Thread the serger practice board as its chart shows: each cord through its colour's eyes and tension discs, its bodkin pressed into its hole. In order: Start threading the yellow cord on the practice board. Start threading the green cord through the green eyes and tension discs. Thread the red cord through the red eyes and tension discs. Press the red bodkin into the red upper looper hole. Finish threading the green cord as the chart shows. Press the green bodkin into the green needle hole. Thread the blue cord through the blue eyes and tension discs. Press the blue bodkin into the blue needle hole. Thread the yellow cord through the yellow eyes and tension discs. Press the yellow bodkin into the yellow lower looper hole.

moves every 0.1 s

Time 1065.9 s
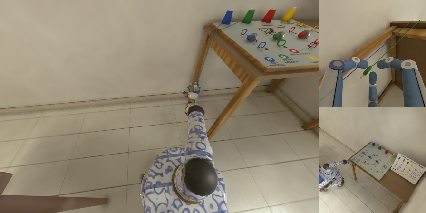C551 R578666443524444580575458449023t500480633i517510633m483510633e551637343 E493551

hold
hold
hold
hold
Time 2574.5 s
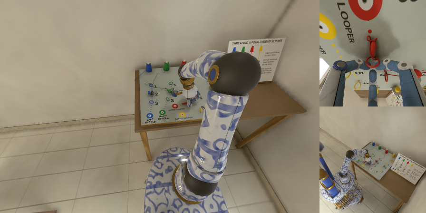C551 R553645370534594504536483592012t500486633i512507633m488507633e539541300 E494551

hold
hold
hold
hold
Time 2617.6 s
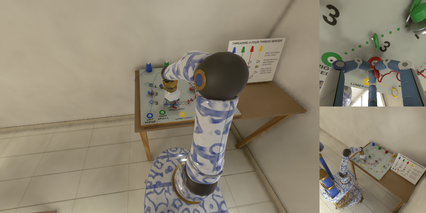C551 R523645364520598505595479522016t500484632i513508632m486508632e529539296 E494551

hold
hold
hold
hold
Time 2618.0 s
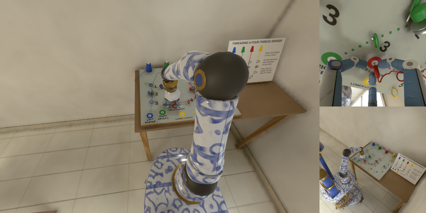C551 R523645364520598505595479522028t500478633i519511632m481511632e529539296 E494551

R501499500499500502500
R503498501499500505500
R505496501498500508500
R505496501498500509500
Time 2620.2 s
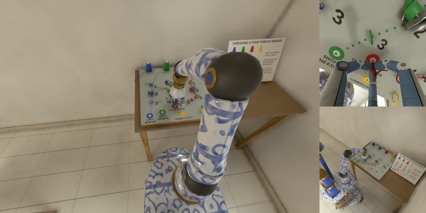C551 R526642364500600500597500523008t500490634i511506633m489506633e535538295 E494551

Rt500504495i493496494m507496494
Rt500508493i488493490m511493490
Rt500508493i488493490m512493490
hold
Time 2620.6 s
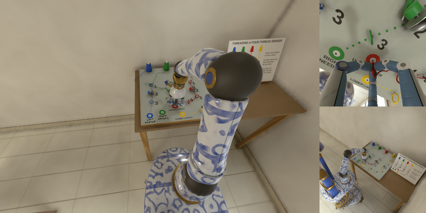C551 R526643364500600500597500523006t500490632i510506632m490506632e535538295 E494551

Rt500508495i489494492m511494492
hold
hold
R500502500
R500504500
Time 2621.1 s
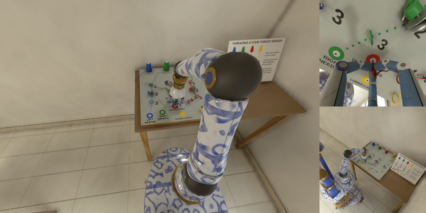C551 R525643364500600500597500523006t500490632i510506632m490506632e535539295 E494551

R501505500
R501505500
R500506499
R500506499
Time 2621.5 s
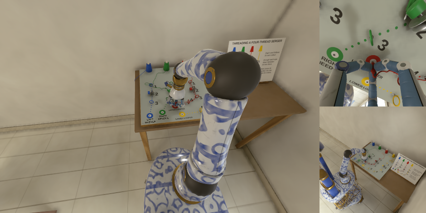C551 R525645364500600500597500523006t500490632i510506631m490506631e535539296 E494551

R500507500
R501507500
R501506499
hold
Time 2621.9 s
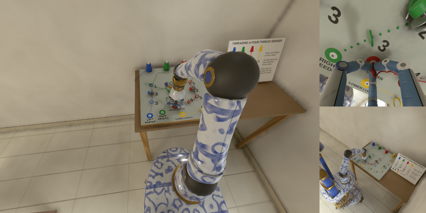C551 R525646364500600501597500523006t500490632i510506631m490506631e535539296 E494551

hold
hold
hold
R501502500
R501500500
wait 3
R501499500
hold
R501498499
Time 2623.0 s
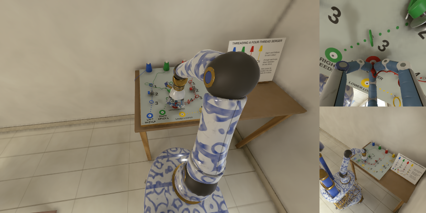C551 R526646364500600500597500523006t500490632i510506632m490505632e535539296 E494551

hold
R500497500
hold
R501497500
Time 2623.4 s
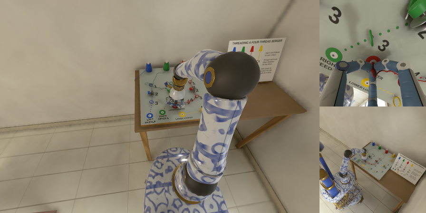C551 R525645364500600500597500523006t500490632i510506632m490505632e535539296 E494551

hold
R500496500
hold
hold
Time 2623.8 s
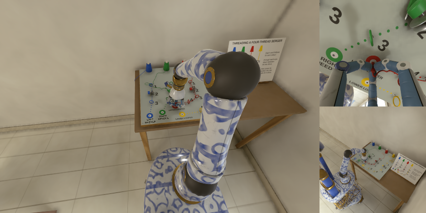C551 R525645364500600500597500523006t500490633i510506632m490505632e535539296 E494551

hold
hold
R501494499
R501491499
R501490499
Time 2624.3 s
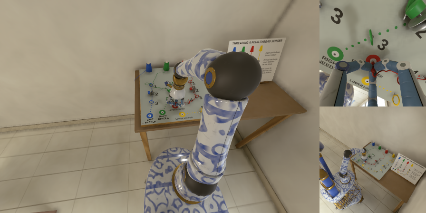C551 R526643364500600500597500523006t500490633i510506632m490505632e535539295 E494551

R500491500
R500495500
hold
R500503500
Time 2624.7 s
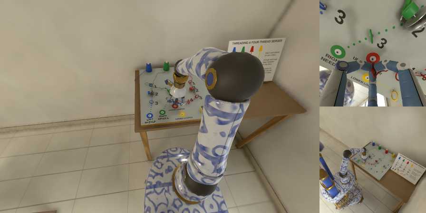C551 R526641364500600500597500523006t500490632i510506632m490505632e535538294 E494551

R500506500
R500506500
R500505500
R500506500
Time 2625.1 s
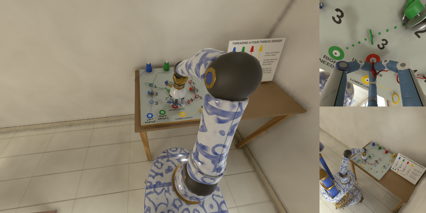C551 R526643364500600500597500523006t500490632i510506632m490505632e535539295 E494551

R500506500
R501507499
R501507499
R501506500
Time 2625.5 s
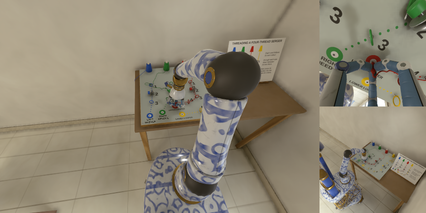C551 R526645364500600501597500523006t500490632i510506632m491505631e535539296 E494551

hold
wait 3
R501501499
R501500499
hold
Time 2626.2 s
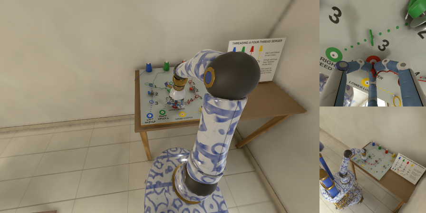C551 R526645364500600500597500523006t500490632i510506632m491505632e535539296 E494551

R501500500
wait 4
R501499500
R501498500t500508494i489493491
hold
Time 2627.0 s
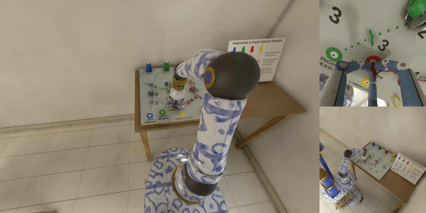C551 R526645364500600500597500523006t500490632i510506632m491505632e535539296 E494551

R501498499
hold
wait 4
R501499500
hold
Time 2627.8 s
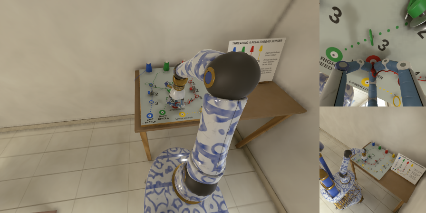C551 R526645364500600500597500523006t500490632i510505632m491505632e535539296 E494551

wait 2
R500501500
R501503500
R501504500
R501506499
R501505499499500500500
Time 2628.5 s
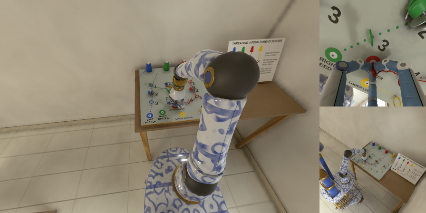C551 R526646364500600501597500523006t500490632i510505631m491505631e535539296 E494551

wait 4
R501502500t500507496i491495495m507497496
R501500500t500504498i494497497m505498498
Rt500501499i498499499m502499499
R501500499t500499500i500500499m500500499
Rt500499500i501501500m499501500
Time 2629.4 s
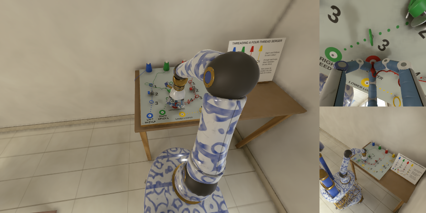C551 R526646364500600500597500523008t500488632i511505632m490505632e535539296 E494551

Rt500498500i501501500m498501500
R500500500i502501500m498501500
Rt500494500i505503500m495503500
Rt500491500i507505500m494504500
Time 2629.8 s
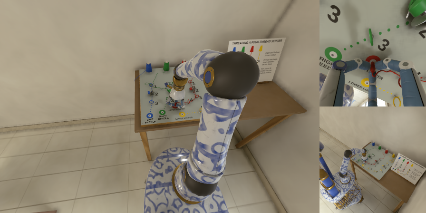C551 R526646364500600499597500523016t500484632i515507632m487507632e535539296 E494551

Rt500493500i505504501m494504501
Rt500497500i502502501
R500499500
R500491500
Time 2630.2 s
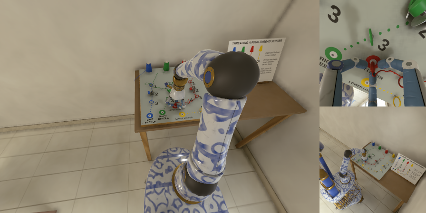C551 R526645364500600499597500523026t500479632i518510633m482510632e535539296 E494551

R500483500
R500480500
R500481500
R500488500
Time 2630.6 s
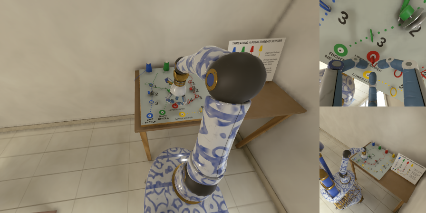C551 R526637364500600500597500523026t500479632i518510633m482510632e534538293 E494551

hold
hold
hold
hold
R500495500e500495500
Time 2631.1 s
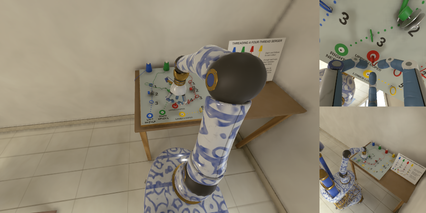C551 R526637364500600500597500523026t500479632i518510633m482510632e534537292 E494551

R500488500e500488499
R500481499e500482499
R500475499e500479498
R500474500e500478498
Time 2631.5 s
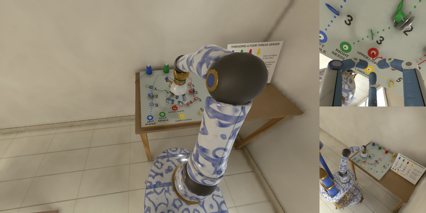C551 R526635364500600500597500523026t500479632i518510633m482510632e534537291 E494551

R500477500e500479500
R500480500e500480501
R500481500e500480501
R500481500e500480501
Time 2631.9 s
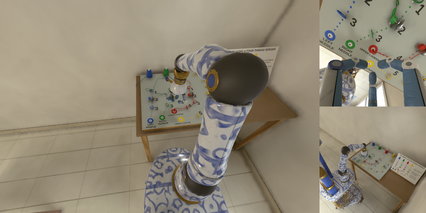C551 R526635364500600500597500523026t500479632i518510633m482510632e534537291 E494551

R500483500e500480501
R500489500e500484503
hold
hold
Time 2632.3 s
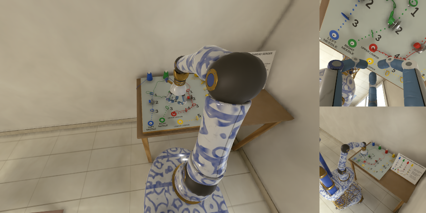C551 R526637364500600499597500523026t500479632i518510633m482510632e534538292 E494551

hold
hold
hold
B502500500
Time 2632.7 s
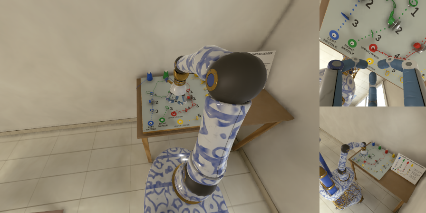C551 R526637364500600500597500523026t500479632i518510633m482510632e534537292 E494551

B510500500
B520500500
R500501502 B529500499
B533499499
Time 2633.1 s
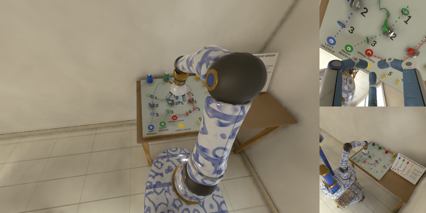C551 R526637364500600500597500523026t500479632i518510633m482510632e535537290 E494551

B532499500
B526500500
B517500500
hold
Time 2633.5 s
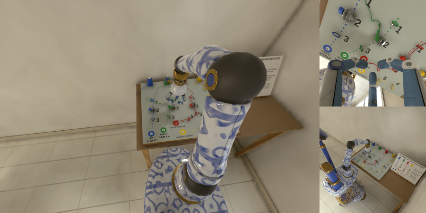C551 R526637364500600499597500523026t500479632i518510633m482510632e535537292 E494551

hold
hold
hold
hold
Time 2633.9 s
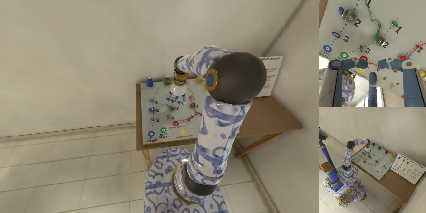C551 R526637364500600499597500523026t500479632i518510633m482510632e534537292 E494551

hold
R496501507500505500500
R493502514500510500500t500502499i497499499m502499499
R493504515500514500500t500502500i498499500m502499500
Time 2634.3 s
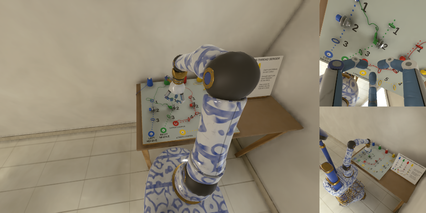C551 R524637368500600499599500513024t500480632i517510632m483510632e534539295 E494551

R493504513500517500500i498499499m502499499
R494505512500518500500t500501500i499499499m502499499
R495505511501518500500t500499500i500499500m501500500
R495506509501518500500t500501499i498499499m502499499
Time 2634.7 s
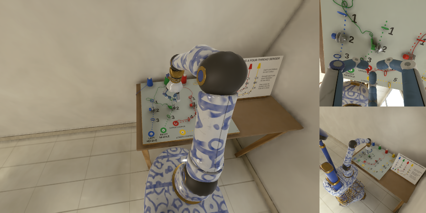C551 R521640373500600500599500486021t500481632i516509632m484509632e532541300 E494551

R495506509500518500500m501499500
R496506509500518500500t500501501i500500501m500500501
R495506508501518500500t500501500i499499500m501499500
R496507508501518500500t500500501i501501501m499500501
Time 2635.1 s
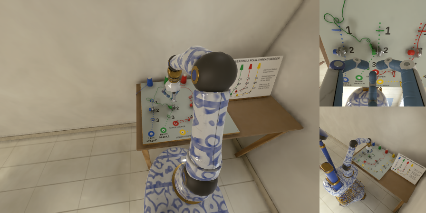C551 R519643377500600500591500459019t500482632i515508632m485508632e530543305 E494551

R495508509500518500500
R496509509500518500500i501501501
R495510509500518500500
R495513510500518500500
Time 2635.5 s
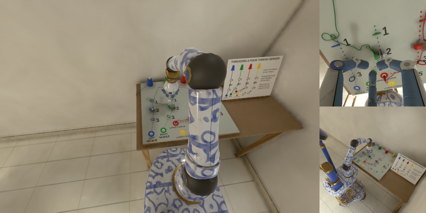C551 R517647381500600499576499435020t500482633i516509633m484508632e528546309 E494551

R493517511501517500500
R493526512501512500500
R493533513500506500500
R496531509
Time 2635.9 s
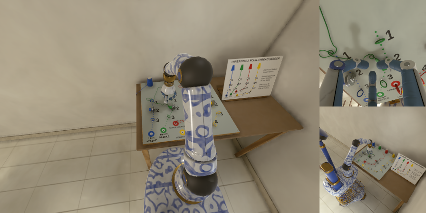C551 R515659386501600499565499424020t500482633i516509633m484508632e525553317 E494551

R498523504501501501500
R499512500
R500504500
hold
hold
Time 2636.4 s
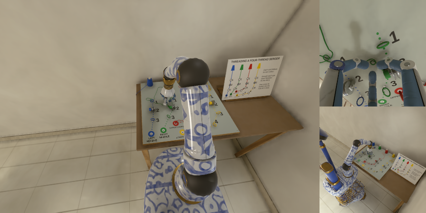C551 R514664387500600500565500424020t500482633i516509633m484508632e524555320 E494551

hold
hold
R500499501
hold
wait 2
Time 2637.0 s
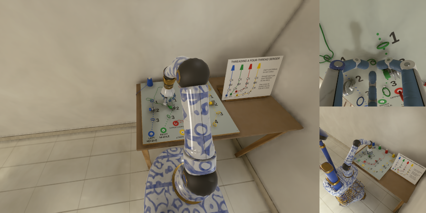C551 R514663387500600500565500424020t500482633i516509633m484508632e524555320 E494551

R500504500
R500508499e502503503
R500510499e502504504
R500511499e501504505
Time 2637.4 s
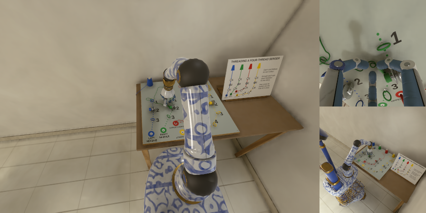C551 R514667387500600500565500424020t500482633i516509633m484508632e524556321 E494551

R499511500
R500509500
R500506499
R500505499
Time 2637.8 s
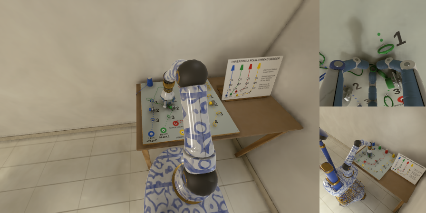C551 R514671386500600500565500424020t500482633i516509633m484508632e524558323 E494551

hold
hold
hold
R500500500
R500501500
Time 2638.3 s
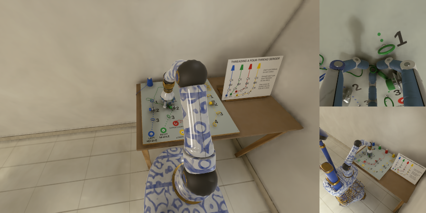C551 R514671386500600500565500424020t500482633i516509633m484508632e524558323 E494551

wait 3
R500501500
R500502500
hold
Rm500501500
hold
hold
Rt500505500i496497500m504498500
hold
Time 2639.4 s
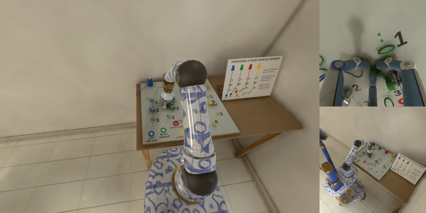C551 R514672387500600500565500424016t500484632i514508632m486508632e524559324 E494551

hold
Rt500504500i496498500m504498500
Rt500504501i496498501m504498501
hold
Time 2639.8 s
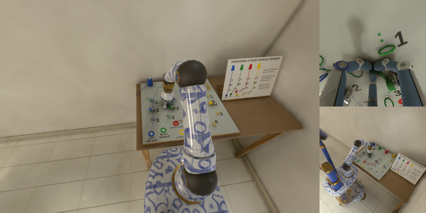C551 R514672387500600500565500424006t500489632i509505632m490506632e524559324 E494551

Rt500504501i496498501m504498501
Rt500505500i496498500m504498500
Rt500505500i496497500m504497500
Rt500505500i495497500m505497500
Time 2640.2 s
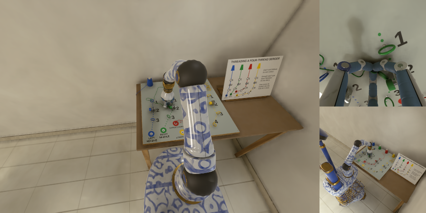C551 R514671387500600500565500424000t500493634i506504633m493505634e524559324 E494551

Rt500500499m501499499
Rt500502498i498498498m502498498
Rt500505497i495497496m506496496
Rt500506497i495497496
hold
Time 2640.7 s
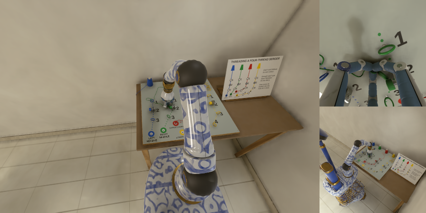C551 R514671387500600500565500424000t500493634i505503633m492504634e524558324 E494551

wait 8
R501501500
R500500500
R498500501
R496500502
R495499502m506496496
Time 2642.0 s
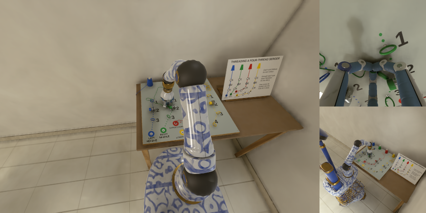C551 R513671387500600500565500424000t500493634i506503633m492505634e524559324 E494551

R495499502
R495499503
R495499503
R495500502
